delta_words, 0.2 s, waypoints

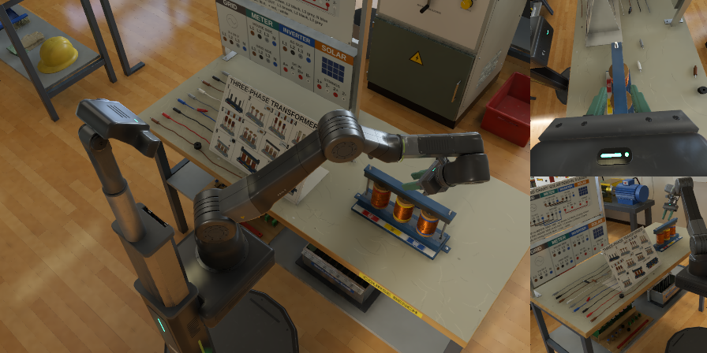R 370 1221 966, -51 73 45, 66 0 75, 42. Base. Camera 1437, -4 77 63, 100 5 0

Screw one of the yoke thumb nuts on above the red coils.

R left 4 up 48 away 2 tipnear 3 tipright 4 open 10 B500500500
